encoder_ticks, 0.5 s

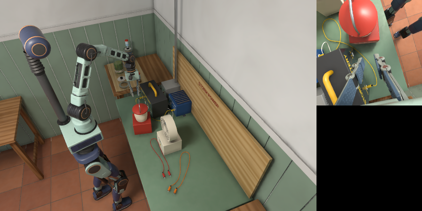R joints -29 26 -11 103 -7 60 129, 461 112 1060, -6 -21 -98, -96 28 0, 30. Torso joints 436. Base. Camera -29 -1113 2149, 35 64 -69, 85 -53 -5
1714,2339,1928,3218,1972,2728,3518,30,436,0,0,2048

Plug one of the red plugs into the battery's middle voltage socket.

1714,2342,1928,3216,1973,2728,3517,30,436,-69,-13,2047
